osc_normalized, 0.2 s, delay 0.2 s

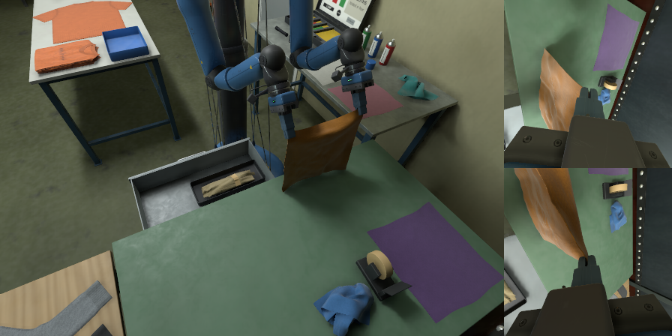R 587 -87 445, 64 0 -77, 77 -1 64, 2. L 589 191 445, 64 0 -77, 77 0 64, 2. Base. Camera 1063 -450 1007, -56 28 -78, 43 90 2

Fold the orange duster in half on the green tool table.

[0.017, -0.027, 0.087, -0.012, 0.011, 0.001, 0.99, 0.013, -0.018, 0.089, 0.002, 0.009, -0.001, 0.99, 0.000, 0.000, 0.000]
